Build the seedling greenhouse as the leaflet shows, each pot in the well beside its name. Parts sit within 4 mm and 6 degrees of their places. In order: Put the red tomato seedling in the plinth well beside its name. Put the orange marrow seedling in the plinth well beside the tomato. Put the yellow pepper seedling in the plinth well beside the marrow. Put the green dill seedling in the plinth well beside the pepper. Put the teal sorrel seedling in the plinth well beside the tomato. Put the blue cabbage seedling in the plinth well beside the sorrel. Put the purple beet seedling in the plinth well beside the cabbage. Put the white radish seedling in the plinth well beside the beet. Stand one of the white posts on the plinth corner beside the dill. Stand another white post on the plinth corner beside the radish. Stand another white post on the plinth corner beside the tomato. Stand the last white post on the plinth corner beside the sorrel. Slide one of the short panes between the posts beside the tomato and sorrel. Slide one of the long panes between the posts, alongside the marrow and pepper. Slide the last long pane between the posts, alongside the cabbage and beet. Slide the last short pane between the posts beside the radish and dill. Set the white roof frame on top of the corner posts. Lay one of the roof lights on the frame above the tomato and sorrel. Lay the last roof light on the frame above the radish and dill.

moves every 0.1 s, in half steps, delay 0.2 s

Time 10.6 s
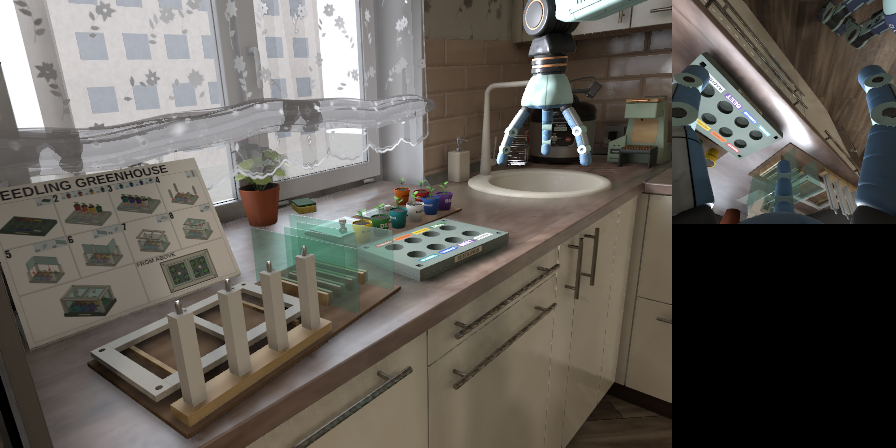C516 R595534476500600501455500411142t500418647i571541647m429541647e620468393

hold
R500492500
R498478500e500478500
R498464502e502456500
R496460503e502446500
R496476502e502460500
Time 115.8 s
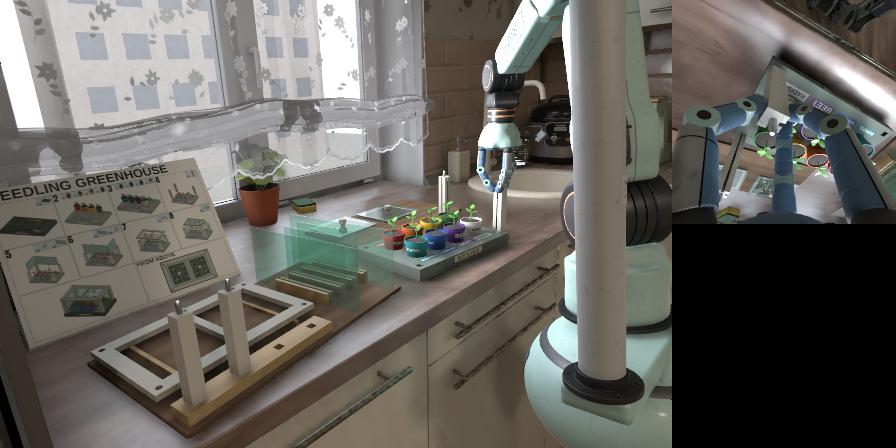C516 R589559522498600499422498438014t500472647i507505648m492505647e595459445

R500502500
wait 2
Rt500501500i500500499m501500500
R500500500t500499500i499500500m501500500
R500484500t500498500i502501500m498501500
R500464500t500497500i504501500m496501500
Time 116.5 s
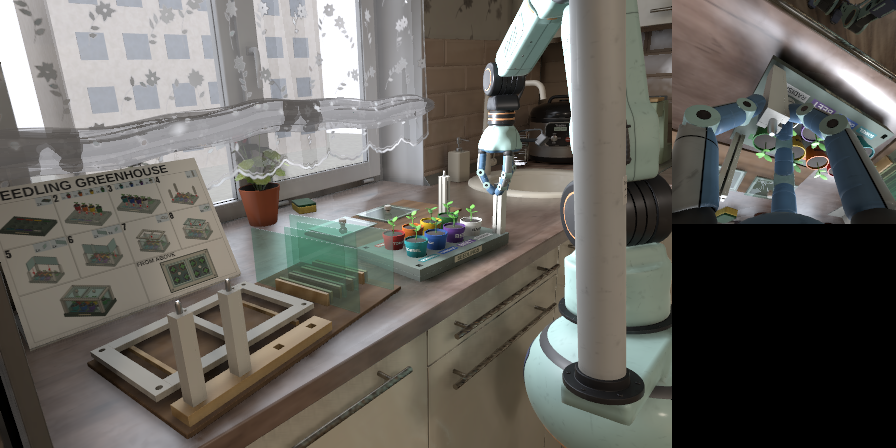C516 R589560522497600499423497436015t500471647i507505647m492505647e595459446

R500450500t500491499i515507499m485507499
R497446496500502500500t500484499i524513499m477512499
R478446481498506500500t500490499i520511499m481511499
R456452461498512500500t500499500i512506500m489507500
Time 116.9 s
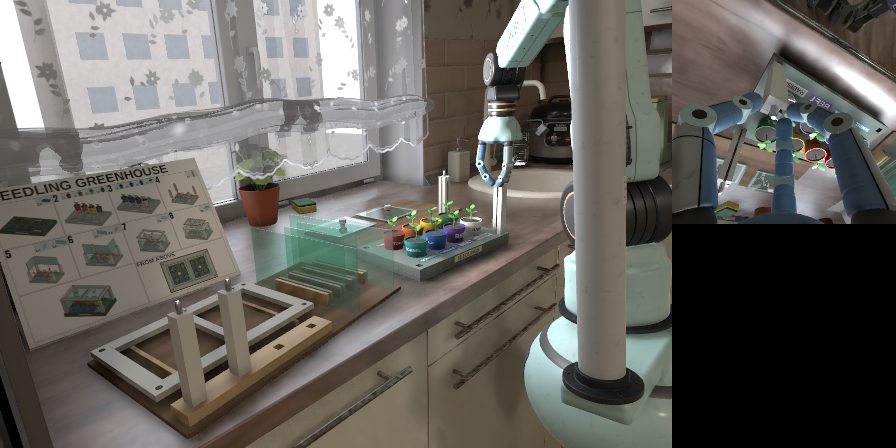C516 R589553522497600499423497436025t500467647i511507647m488507647e595458443

R434470442500518498500t500507500
R422492428500522500500t500508500
R418502426498524500500
R418502426498524500500
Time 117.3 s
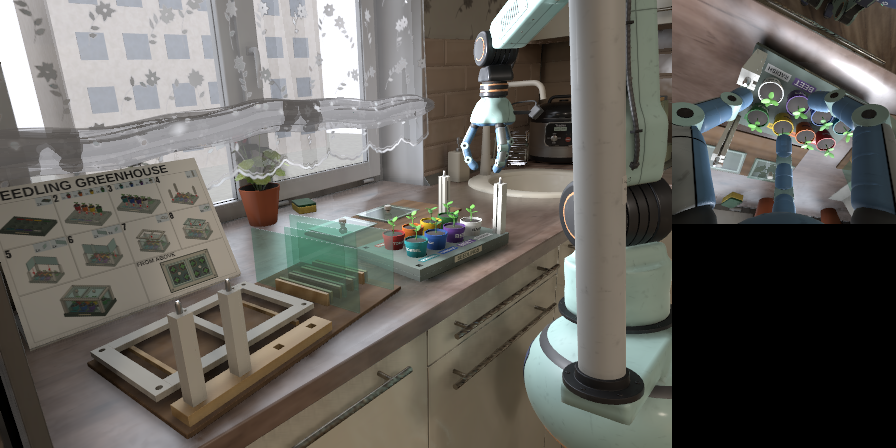C516 R581544514498600499418498443058t500459646i530517647m470517647e596457433

R417502424498524500500
R419504424498524502500
R417504424498524502500
R417504424498524502500
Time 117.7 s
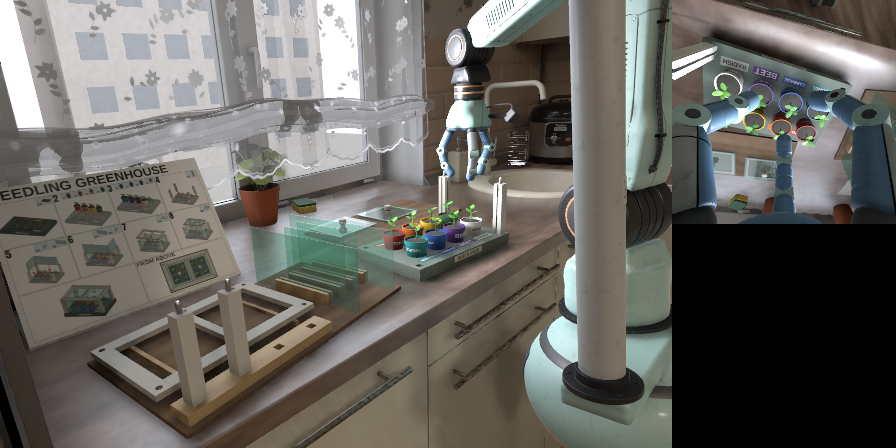C516 R563544498499600500409499459054t500465646i530517647m470518647e601457424

R416504425498524502500
R416504425498524502500
R416504425498522502500
R415504423498524502500
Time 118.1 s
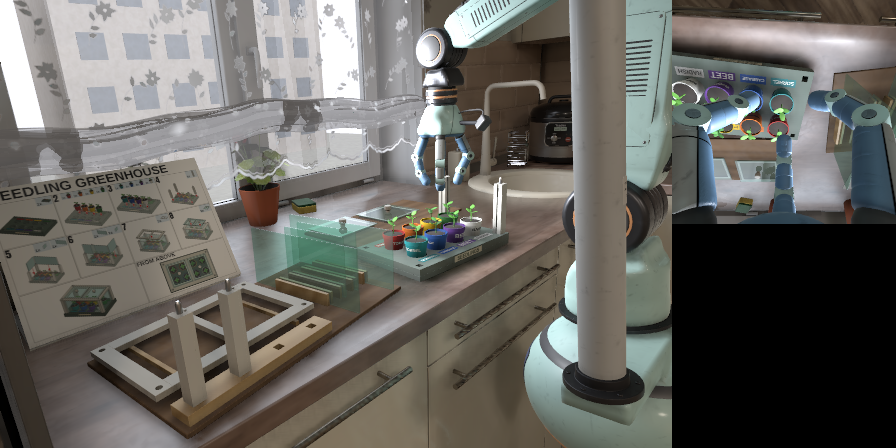C516 R545545481499600500403499477054t500465646i530517647m470518647e605457424

R417504424498524500500
R417504424498524500500
R417504424498524502500
R415504421498524502500
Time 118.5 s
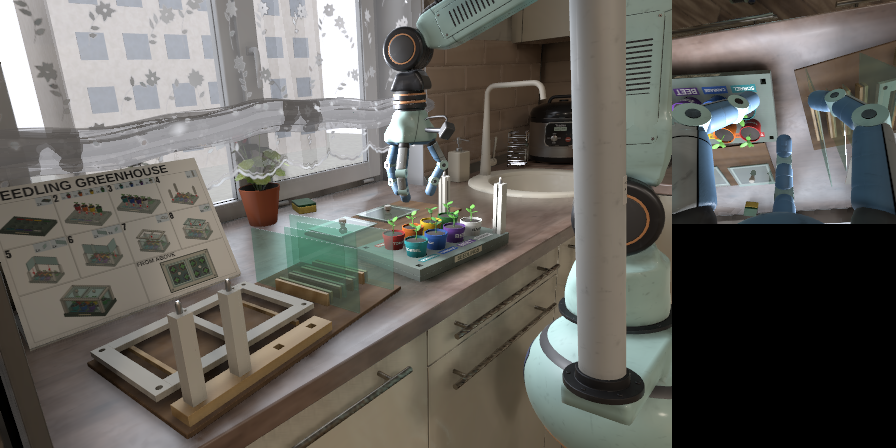C516 R528545465500600500400500494054t500465646i530517647m470518647e602457430

R417504424498524502500
R416506425498524502500
R416506425498522502500
R415504423498524502500
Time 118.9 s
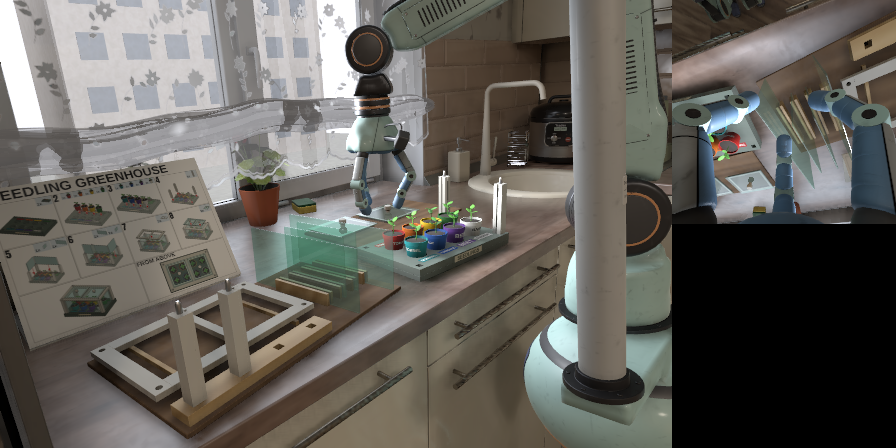C516 R510546448500600500401500512054t500465646i530517647m470518647e591458434

R417504424500524500500
R417506424500524500500
R416506425498522502500
R416506425498522502500
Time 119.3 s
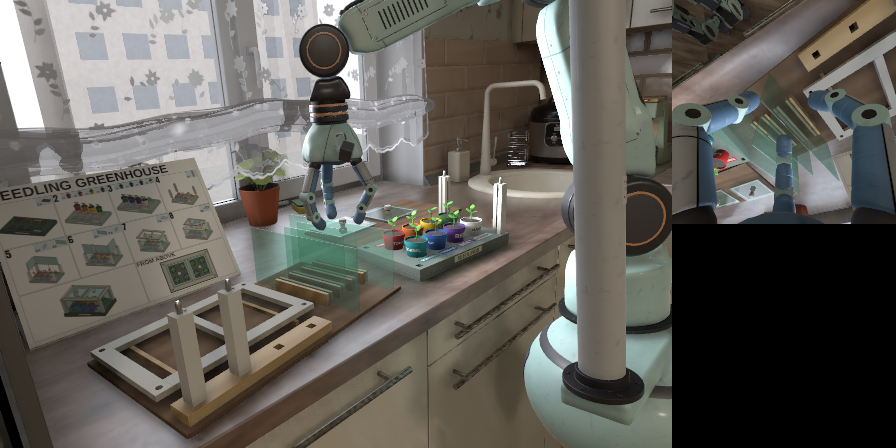C516 R492546432500600500405500530054t500465646i530517647m470518647e575461433

R417506424500524502500
R417506424500524502500
R416508425500524502500
R420512428500524500500
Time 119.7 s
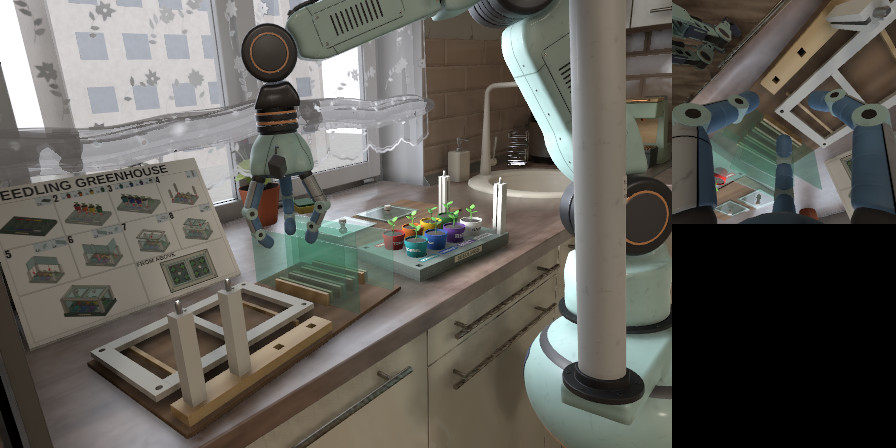C516 R474547415500600501411500546054t500465646i530517647m470518647e558468427

R433512440498518500500
R449510454498514502500
R471506474
hold
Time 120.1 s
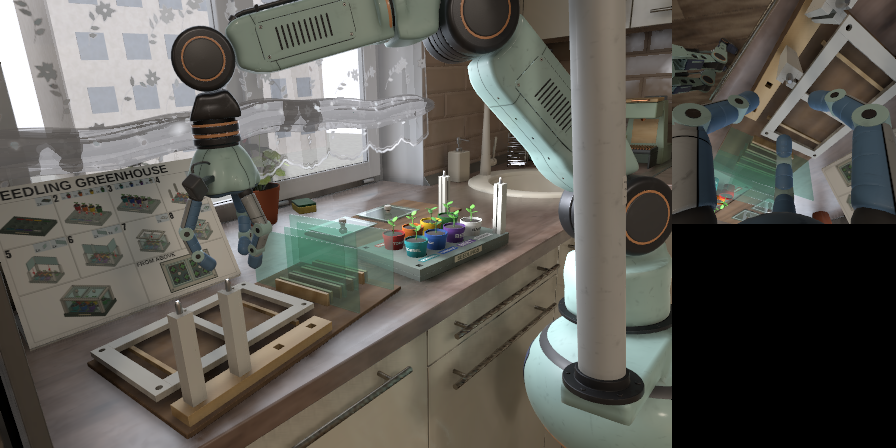C516 R458548400501600500420501560054t500465646i530517647m470518647e541480419

R500500500
hold
R500504500
R502518500500502500500
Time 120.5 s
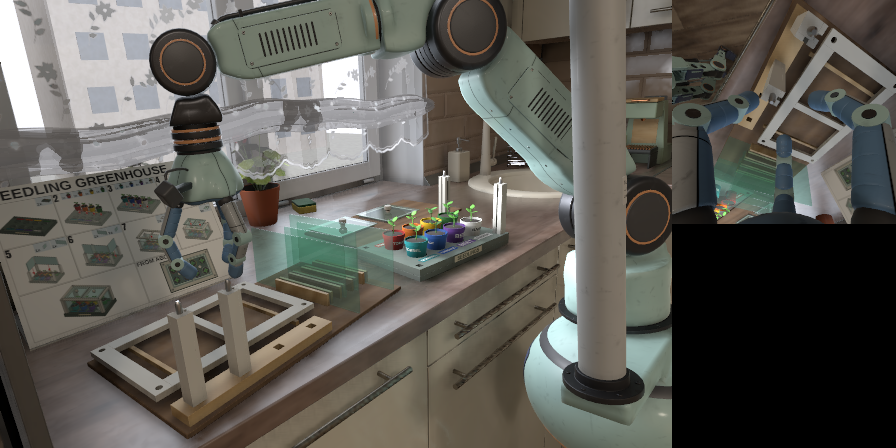C516 R454549396500600500422500563054t500465646i530517647m470518647e538483417

R504532500
R502538500
R502540500
R500536500
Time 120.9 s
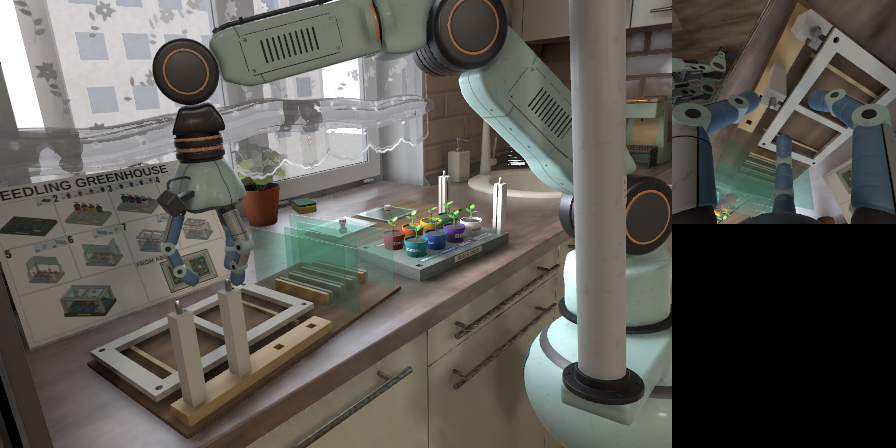C516 R454552396500600500423500564054t500465646i530517647m470518647e538483417

R500526500
R500514500
hold
hold
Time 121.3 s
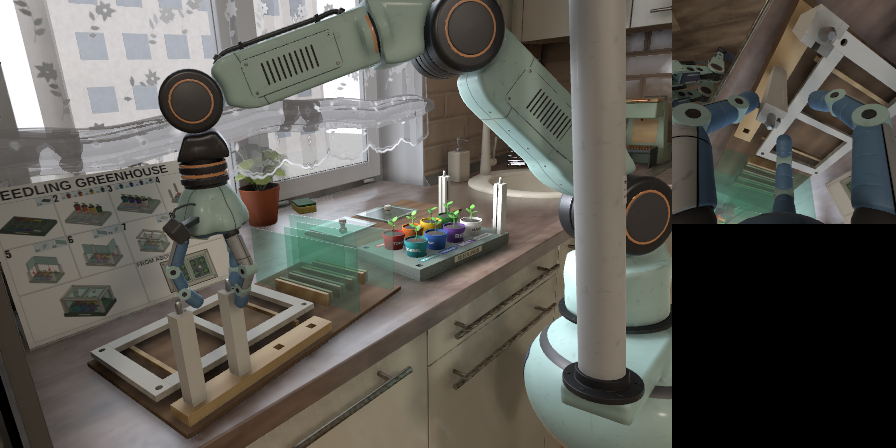C516 R455560396500600500423500564054t500465646i530517647m470518647e537484417

hold
Ri492496502m508495502
hold
Ri492496502m508495502
Ri492495501m509495501
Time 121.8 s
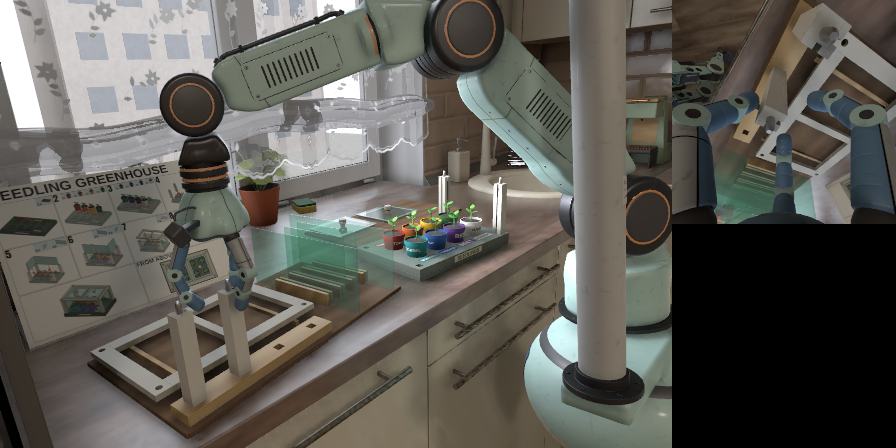C516 R454560396500600500423500564050t500465646i528516648m472516648e537484417

Ri490494500m510494500
Ri489494498m511494498
Ri488493497m512493497
hold
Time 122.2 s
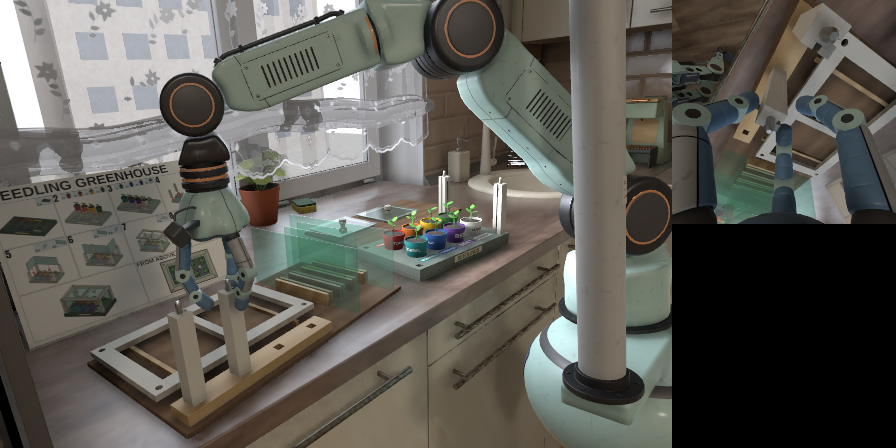C516 R454560396500600500423500564034t500465646i517510649m483510650e537484417

hold
hold
hold
Rt500509501
hold
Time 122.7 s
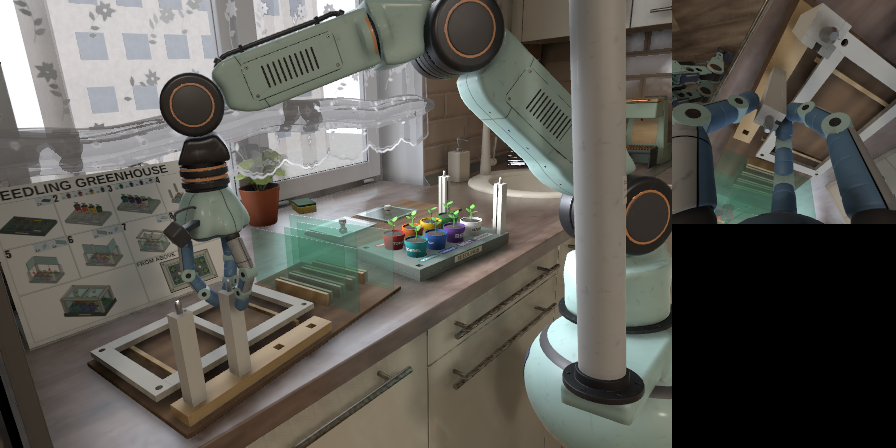C516 R454560396500600500423500564019t500465646i508504647m493504647e537484417

Rt500507500
Rt500508498i499499499
Rt500511497i498497499m501498499
Rt500513496i497496499m501496498
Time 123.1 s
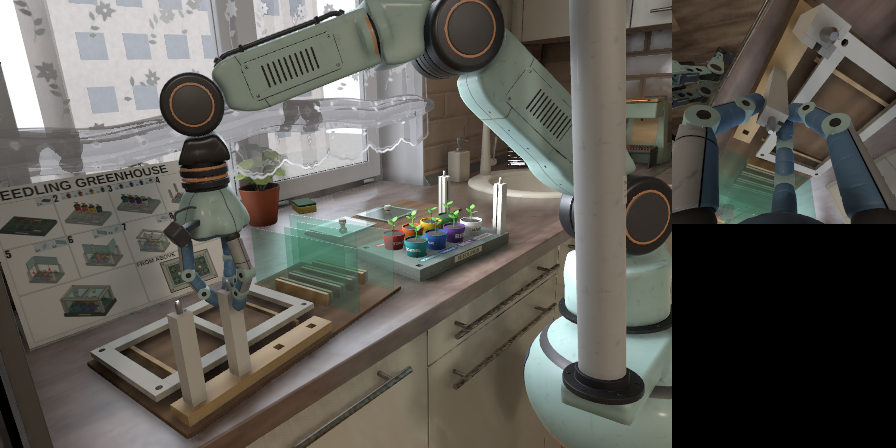C516 R454560396500600500423500564016t500470648i508505647m493505647e537484417

Rt500514495i497494498m501494497
Rt500514494i497491497m501491496
Ri497489495m502489495
hold
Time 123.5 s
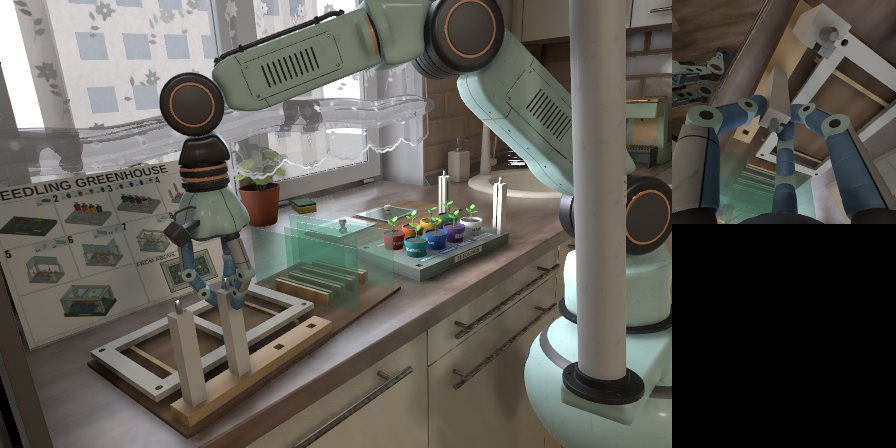C516 R454560396500600500423500564015t500473647i507507648m492507647e537484417

hold
hold
R500484500t500501500i501497500m502498501
R500468502t500502499i501496500m503497501
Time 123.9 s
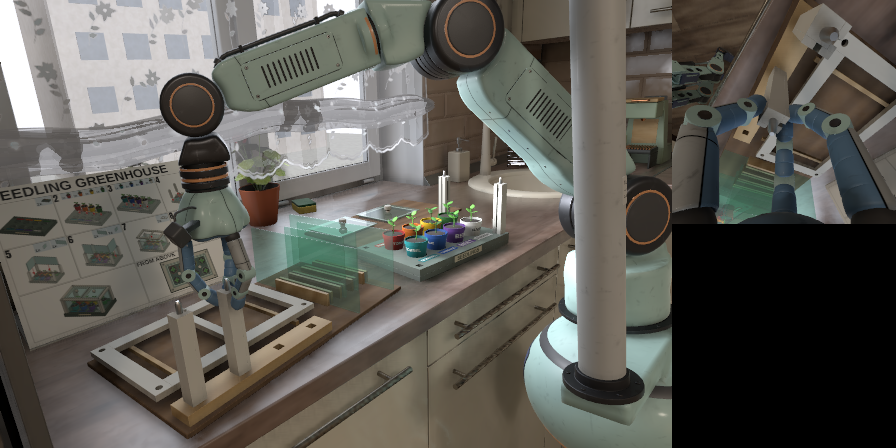C516 R454560396500600500423500564014t500473647i507506646m492505646e537484417

R503456508500504500500t500504499i501494500m505495500
R510448519500508500500t500507498i500493499m504494499
R523444545500520500500t500510497i498493498m503493498
R534444573500532500500t500513496i496494497m502493496
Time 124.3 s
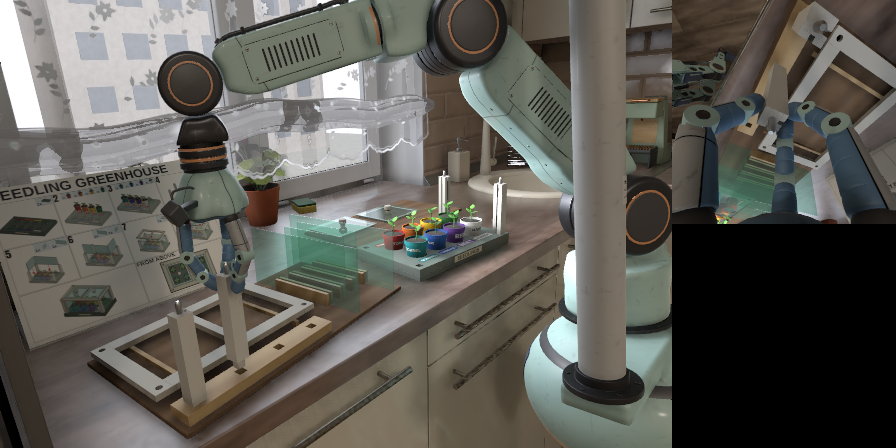C516 R455553397500600500424500565015t500470647i509504648m494505648e538482418

R540450583500536498500
R542452586502536498500
R540454585502536498500t500503499i498500499m498499499
R540456585502538498500t500505498i497500498
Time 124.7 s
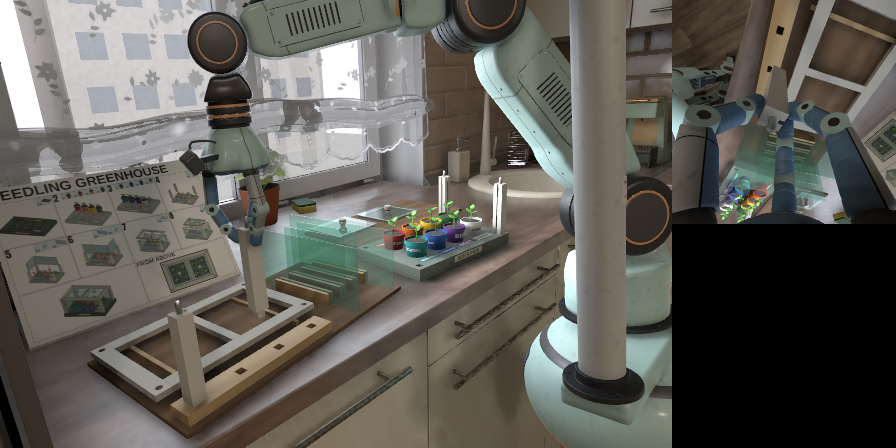C516 R462542413500600499441500581015t500471647i508504648m494505647e546475424

R540456585500538498500t500508497i496499497m498498498
R540456585500536500500t500510496i496497496m499496497
R542458586502536500500t500511496i497495497m500494498
R542462586502538498500t500512496i499492497m503492498
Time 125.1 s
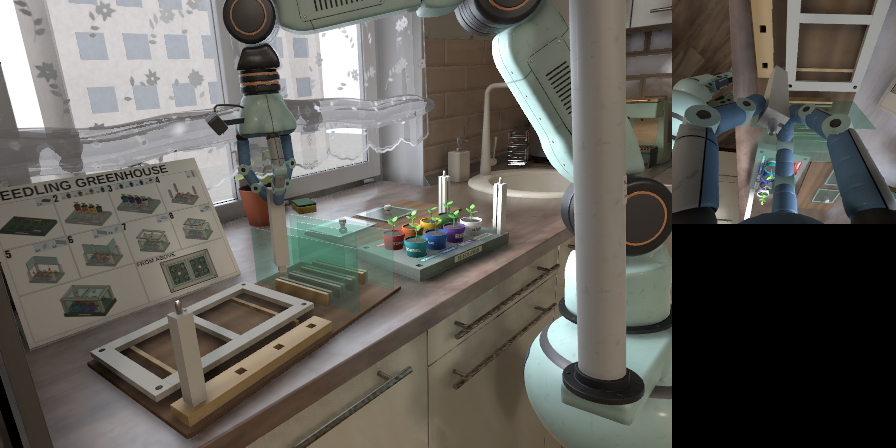C516 R471532432500600500466500594016t500472647i506507646m491506647e556469432

R538468583502538498500
R538476583502536498500
R540484585502536498500
R542492586500536498500
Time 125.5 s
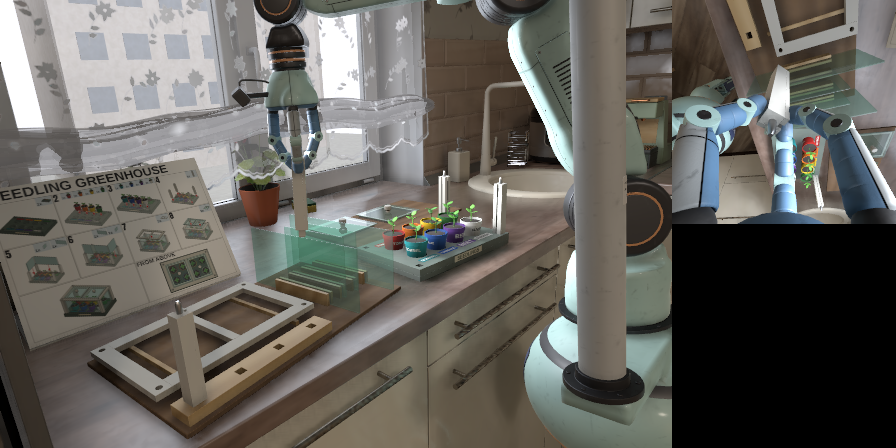C516 R480524450500600500494500600015t500473647i506506646m491505647e564465437

R540496583500538500500t500502500i502496502m503498500
R540498583502538500500t500503500i502495503m504497500
R540500583502536498500t500505499i502493502m505496499
R540500585502536498500t500508498i500492500m504494498
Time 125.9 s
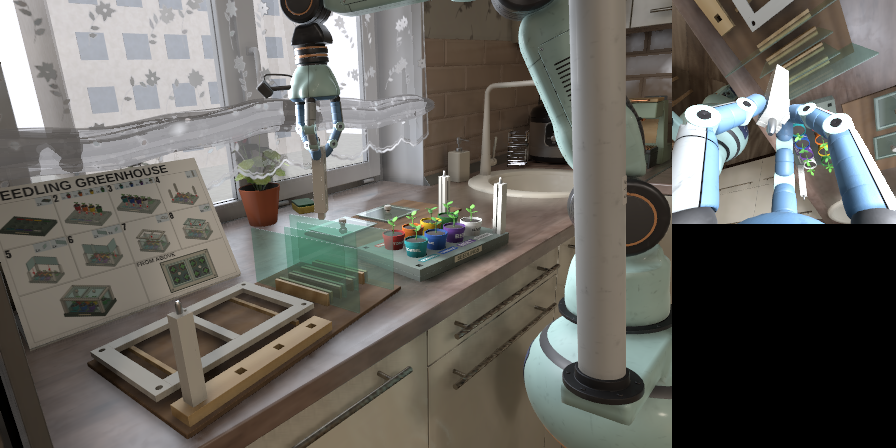C516 R489523469500600500522500598016t500471647i507506647m492506647e570464441

R542506588502536498500t500511496i498493496m503494496
R540514585502536500500t500513495i498495496m501493496
R539536579502536500500
R537556575502534498500
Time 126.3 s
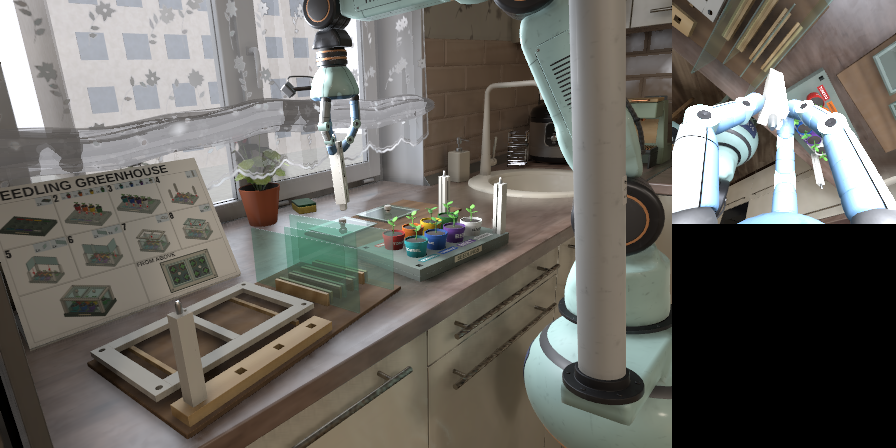C516 R498524488501600500548500588015t500471648i509503649m495505647e572463446

R536570573502532498500t500504499i496500498m497498501
R534574571502530500500t500505498i494500497m496497501
R534576569502530500500t500507498i493499496m496496501
R531576560502526500500t500509497i494496496m498494500
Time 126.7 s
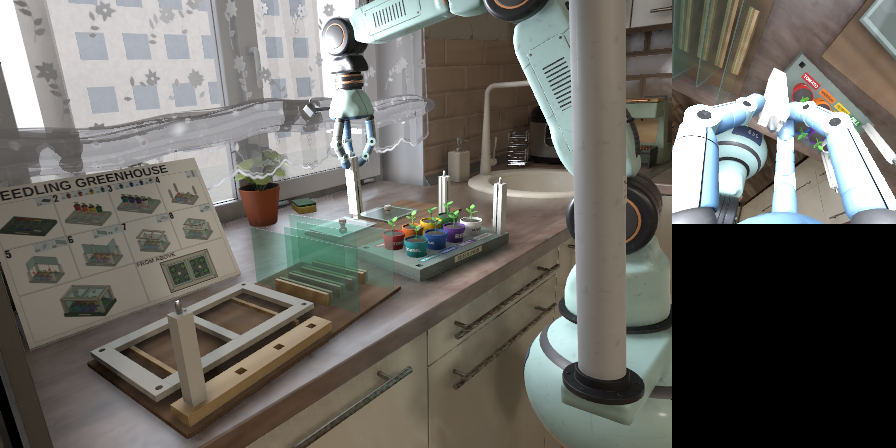C516 R506536504501600500568499573016t500471647i508506647m493506647e573465451

R518566536502516500500t500510496i497493496m501493498
R507554513t500511496i500490498m505493496
R500530500
hold
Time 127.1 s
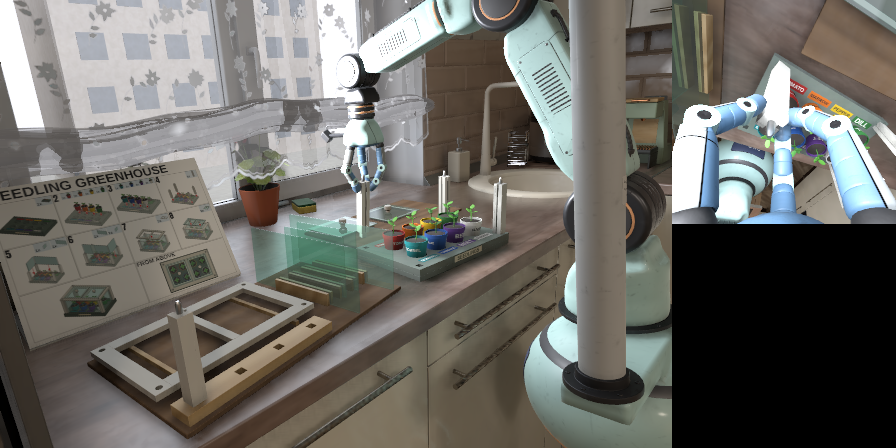C516 R511552515501600500579499561015t500472647i504507645m489504648e571467457

Rt500503499i504497501m505499498
Rt500504499i505495502m506499497
R500500500t500506499i506494502m508498497
R500500500500496498500t500508498i503493501m506495497
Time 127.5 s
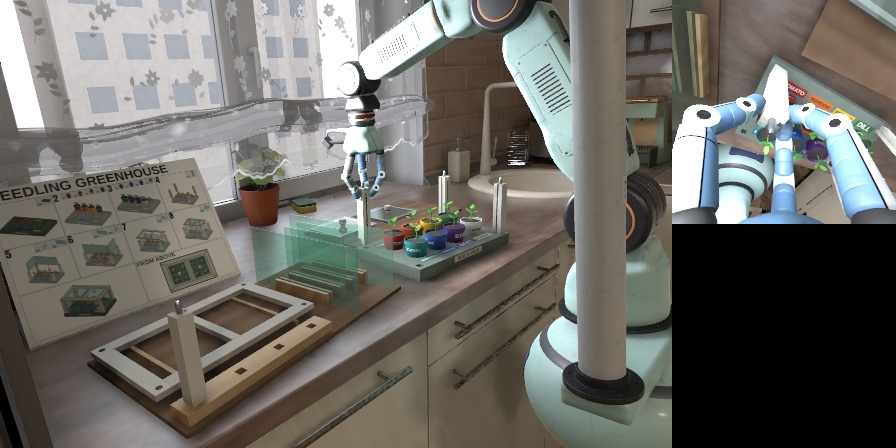C516 R511554515501600501579499561016t500471647i507506647m492506647e570468458

R500500500498492498500t500511497i498493498m503493498
R500500500496490498500t500513496i493494496m498491499
R500500500496490498500
R498500500498494500500
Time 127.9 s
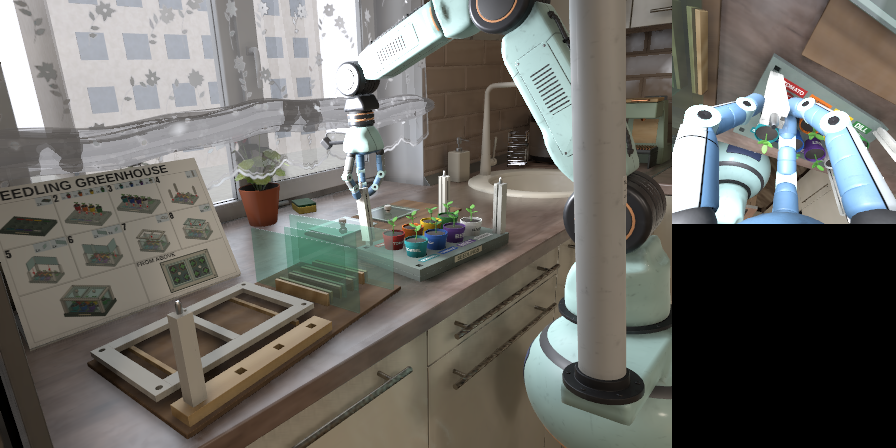C516 R511554515502600500576498564016t500471648i512503649m497506646e570468458

R500502498498496500500t500503498i494500496m496498500
Rt500505497i494501496m495497500
R500500500500500500500t500507496i495500496m494495499
Rt500509496i496497496m497494498
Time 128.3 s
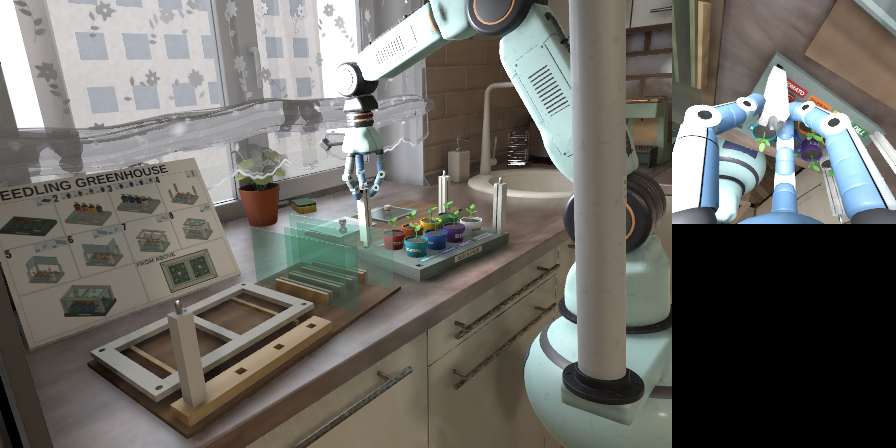C516 R511555515503600498573499568016t500471647i507506647m493505647e569469459

Rt500510496i499494497m501493497
R500500500t500511497i503490499m506493497
R504504498
R506510499
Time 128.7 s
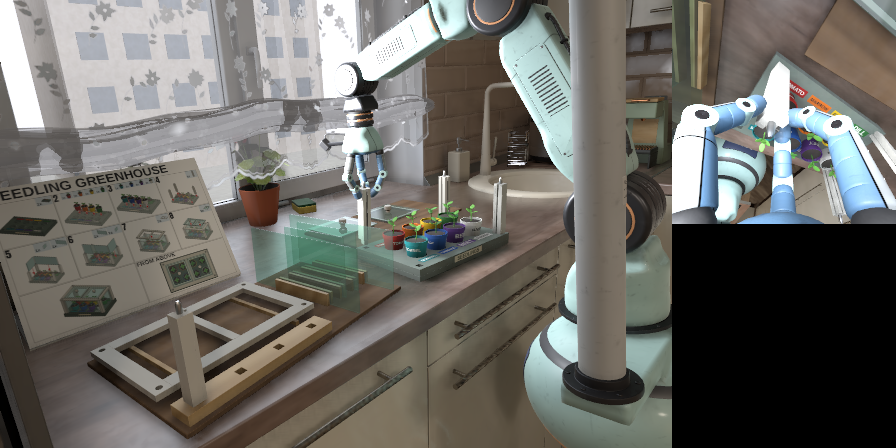C516 R511555515503600498574499568016t500472646i504507644m489504647e569469459

R504512498t500503500i502498502m503500500
R502510500t500505500m504500500
R500508500t500507499i501497502m504499500
Rt500510498i499495501m504497499
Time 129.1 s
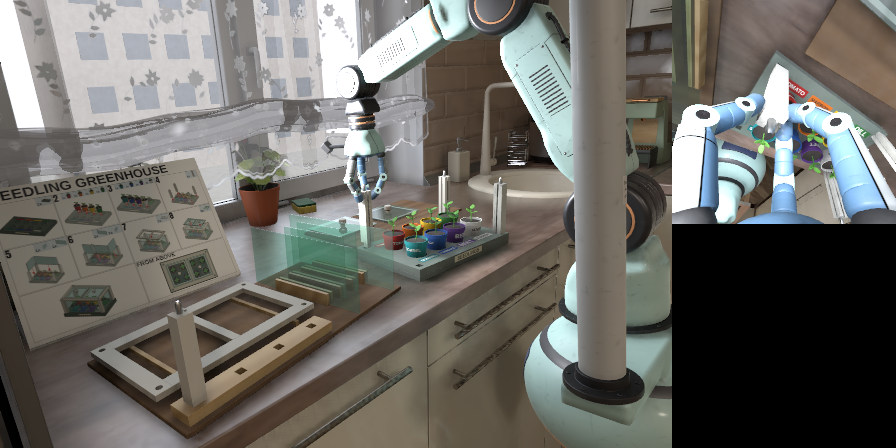C516 R511556514503600498574499568016t500471647i508505647m493505647e569469459

Rt500511496i497493499m502495498
Rt500511495i495492496m500492497
hold
R500496500
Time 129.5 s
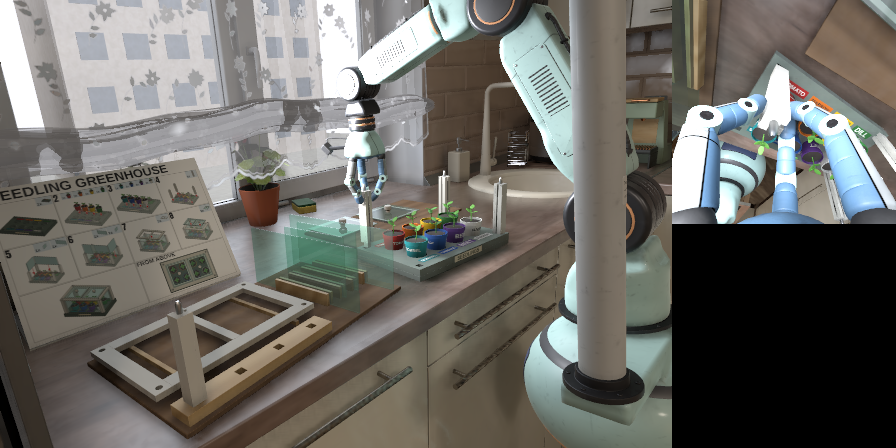C516 R511557514503600498574499568015t500473647i509506650m495507648e569469459

R500492500
R500490500
R500490500
hold
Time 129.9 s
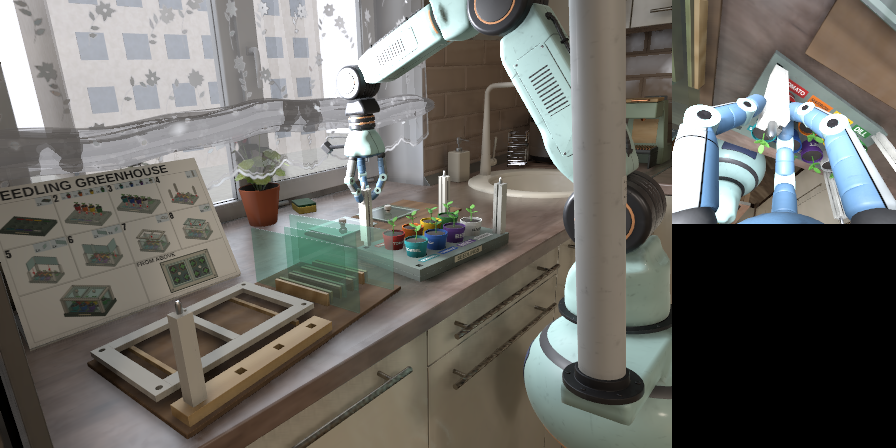C516 R511556514503600498574499568015t500472647i508505648m493505647e569469459

R500498500
hold
hold
R498500500500504500500
R498502500500508500500
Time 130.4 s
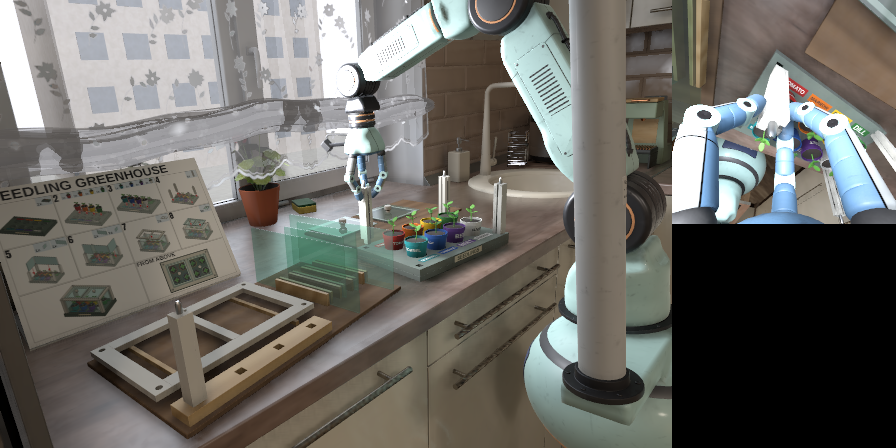C516 R511555514503600498574499568015t500472647i508505648m493505647e570468459

R498502500500510502500
R498502500500508502500
hold
R500504498500502500500
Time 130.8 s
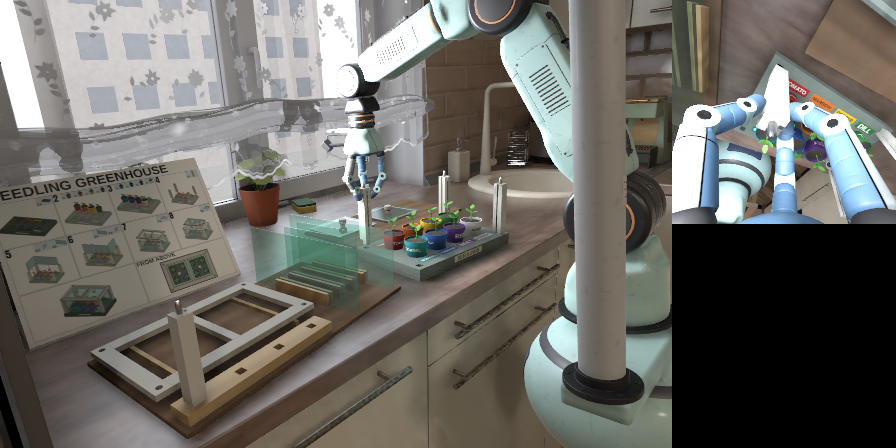C516 R511555514502600498577499563015t500472647i508505648m493505647e570468459

hold
R500500500
hold
hold
R500506500
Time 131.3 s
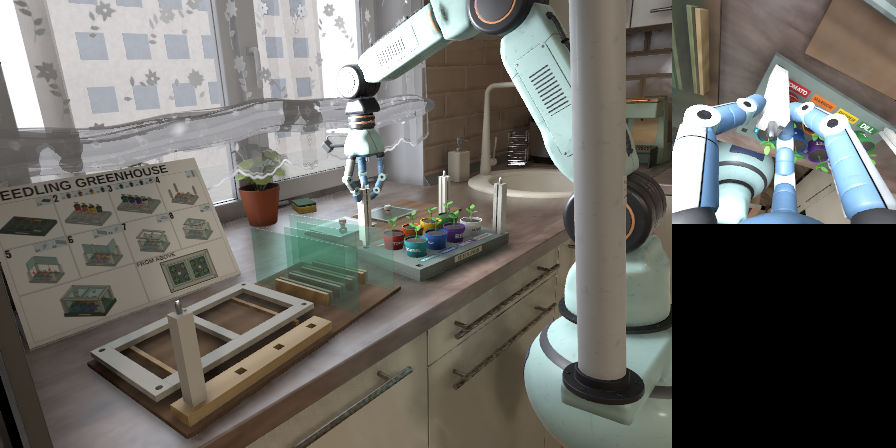C516 R511556514502600498578499562015t500472647i508505648m493505647e570468459

R498510500
R498510500
R500508500
R500506500
hold
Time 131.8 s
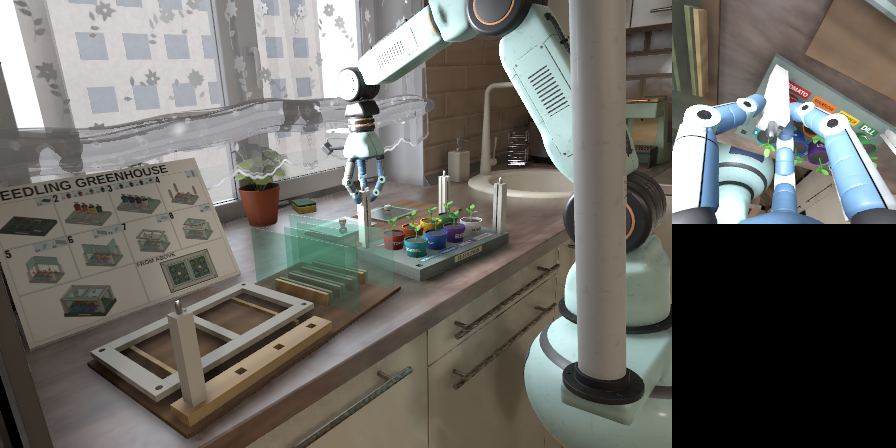C516 R511557514502600498578499562015t500472647i508505648m493505647e569469459

hold
hold
R500504500
R502510500
R502514500
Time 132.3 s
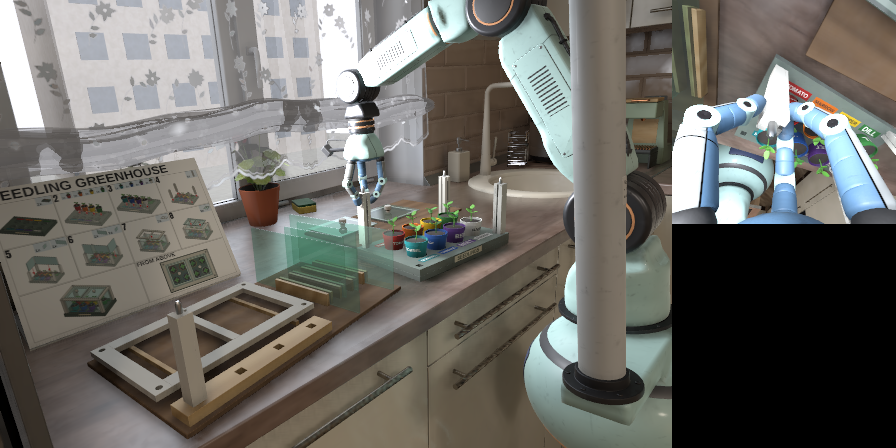C516 R511558514502600498578499562015t500472647i508505648m493505647e569469459

R500512500502502500500
R500508498
hold
hold
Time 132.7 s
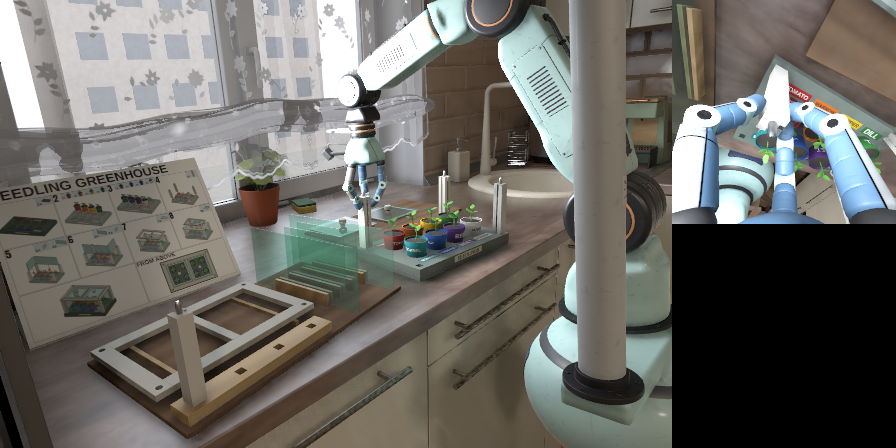C516 R511561514502600499579499562015t500472647i508505648m493505647e569469459

hold
Rt500501500i499499499m500499500
R500498500
R500482500t500499500i501500500m499500500
R500464502t500498500i503501500m497501500
R500452500t500496500i505502500m495502500
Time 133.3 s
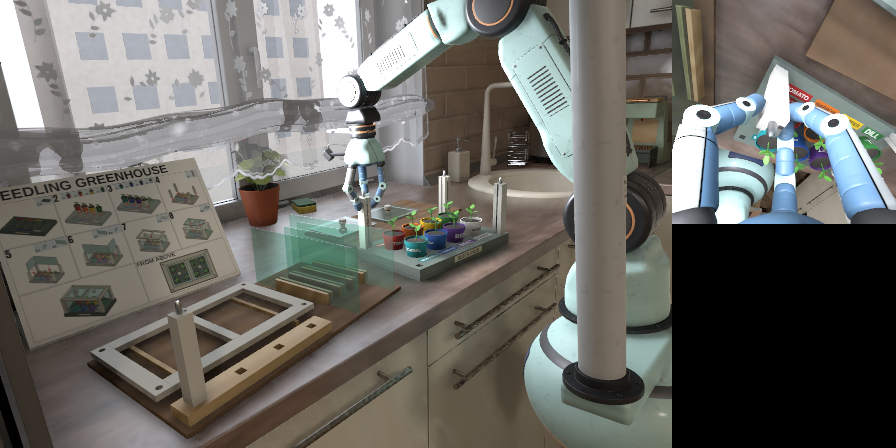C516 R511561514502600499579499562016t500471647i508506648m493506647e569469459

R498448498t500484499i524513498m476513499
R488444480498498500500t500486499i521512498m478511499
R477444457t500494499i516509498
R464464429500496500500t500504500m493503500
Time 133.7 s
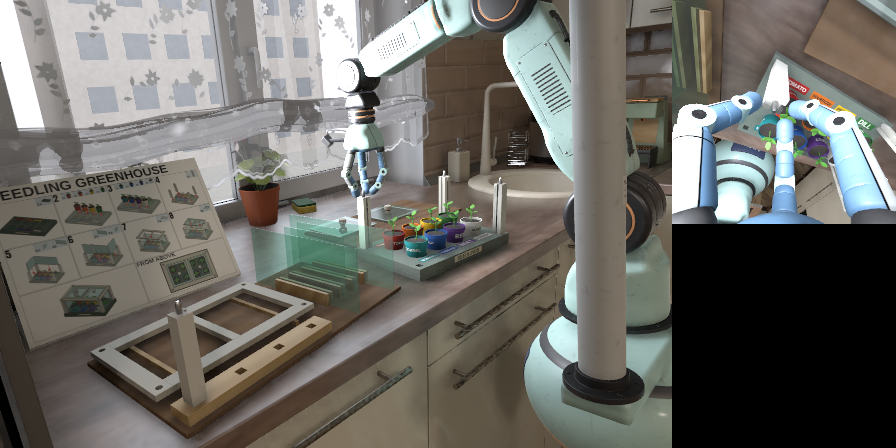C516 R511551514502600499579499562031t500464647i515509648m486509647e571468457

R457488408500496500500t500509500i502500500
R451500402500496500500
R449504401500494502500
R451504402
